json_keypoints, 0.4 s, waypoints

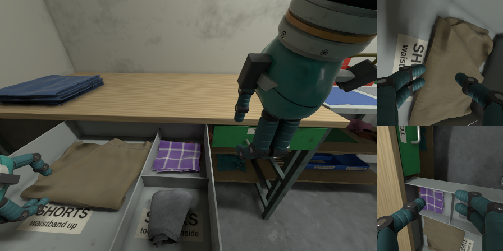R 389 -96 920, 42 3 -91, -91 -2 -42, 46, tips 0 -32 145, 12 31 146, -12 31 146. L 378 336 772, 50 14 -86, 85 15 51, 46, tips 0 32 145, 12 -31 147, -12 -32 146. Base. Head 0 33. Camera 197 1 1055, 84 0 -54, 0 -100 0
{"right": {"points": [338.4, -100.0, 1028.7, 418.8, -95.5, 933.9, 359.3, -97.1, 906.0], "thumb": [0.0, -31.8, 145.4], "index": [11.5, 30.9, 146.4], "middle": [-11.5, 31.1, 146.2]}, "left": {"points": [318.5, 319.8, 874.9, 406.1, 341.1, 789.0, 349.9, 331.2, 755.0], "thumb": [0.0, 32.3, 145.1], "index": [11.5, -30.8, 146.6], "middle": [-11.5, -31.5, 146.4]}, "base": [0.0, 0.0, 0.000], "head": [0.000, 0.576]}

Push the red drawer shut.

{"right": {"points": [338.5, -100.7, 1028.5, 418.9, -96.0, 933.7, 359.3, -97.6, 905.9], "thumb": [0.0, -32.3, 145.3], "index": [11.5, 30.6, 146.3], "middle": [-11.5, 31.6, 146.1]}, "left": {"points": [318.6, 319.2, 875.1, 406.2, 340.6, 789.2, 349.9, 330.7, 755.1], "thumb": [0.0, 32.5, 145.4], "index": [11.5, -30.7, 146.7], "middle": [-11.5, -31.7, 146.2]}, "base": [-1.8, -59.9, 0.000]}
